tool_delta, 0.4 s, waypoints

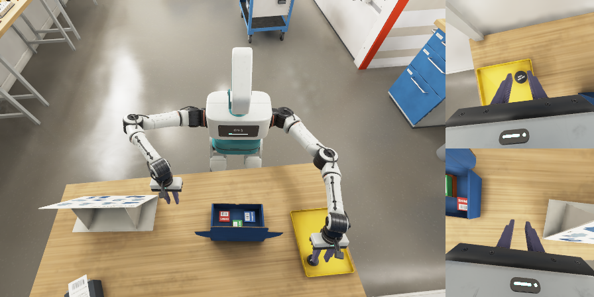R -263 1000 353, 0 99 -17, -100 0 3, 30. L 394 1047 108, 2 94 -34, -100 0 -4, 42. Base. Camera 1960, -2 84 54, 100 2 0

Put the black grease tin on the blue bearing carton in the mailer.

R500500500 L500499500500500500522 B500500500
